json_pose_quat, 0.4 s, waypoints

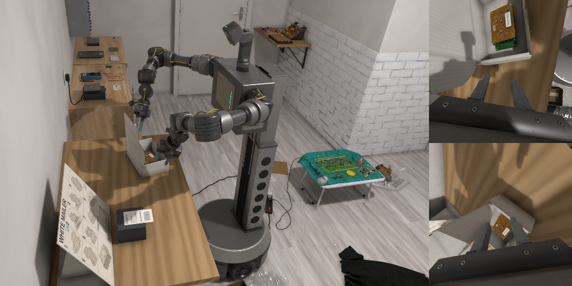R 548 -155 132, 32 47 -82, -54 -63 -56, 42. L 497 139 114, 32 -31 -90, -91 18 -38, 45. Base. Camera 846 1538 1139, -34 -77 -53, -93 36 8
{"right": {"position": [0.548, -0.155, 0.132], "rotation": [0.288, -0.899, 0.323, -0.073], "gripper": 0.042}, "left": {"position": [0.497, 0.139, 0.114], "rotation": [0.031, -0.601, 0.767, -0.224], "gripper": 0.045}, "base": [0.000, 0.000, 0.000]}

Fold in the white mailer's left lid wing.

{"right": {"position": [0.548, -0.158, 0.123], "rotation": [0.212, -0.853, 0.477, 0.030], "gripper": 0.063}, "left": {"position": [0.499, 0.165, 0.129], "rotation": [0.152, -0.444, 0.837, -0.281], "gripper": 0.022}}
